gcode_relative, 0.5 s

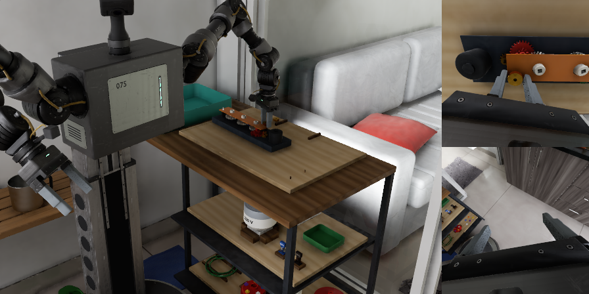R 408 -393 367, 62 34 -71, 60 -78 15, 110. L 48 716 97, 0 0 -100, -94 35 0, 35. Base. Camera 1281 -852 943, -62 65 -44, 72 69 0

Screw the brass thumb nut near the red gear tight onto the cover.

T2 G91 G1 X0.2 Y0.1 Z-0.2 A0.1 B-0.1 C-39.8 S20.9
